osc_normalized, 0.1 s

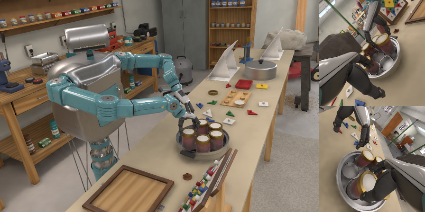R 589 50 126, 0 0 -100, 52 85 0, 65, tips 14 6 124, 24 86 125, 6 87 126. L 497 200 132, 0 -1 -100, -94 33 0, 78, tips 15 0 124, 24 -93 126, 6 -93 125. Base. Camera 1038 -963 818, -46 77 -44, 88 48 -8

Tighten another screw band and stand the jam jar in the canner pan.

[-0.002, 0.003, -0.017, 0.000, 0.000, 0.000, -0.04, 0.000, 0.000, 0.000, 0.000, 0.000, 0.000, 0.000, 0.000, 0.000, 0.000, 0.000, 0.000, 0.000, 0.000, 0.000, -0.63, 0.000, 0.000, 0.000, 0.000, 0.000, 0.000, 0.000, 0.000, 0.000, 0.000, 0.000, 0.000]
